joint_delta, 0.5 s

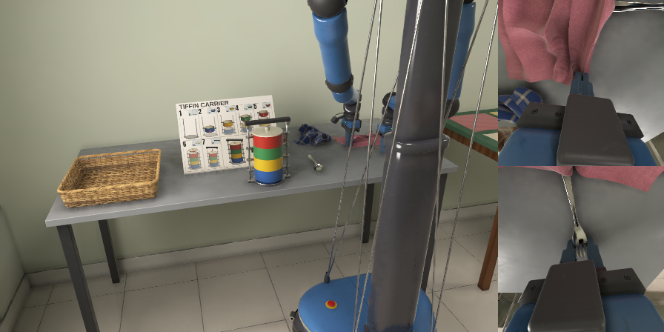R joints -1 -9 94 0 -85 -10, 374 -211 19, 0 0 -100, 18 -98 0, 24. L joints -37 31 40 -1 -70 -54, 493 -87 18, 2 0 -100, -100 1 -2, 2. Torso joints 806. Base. Camera -1108 702 715, 89 -17 -42, -21 -98 -4

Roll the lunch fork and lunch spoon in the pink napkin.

R548464534498502407476 L500467555466519512498 B500500500
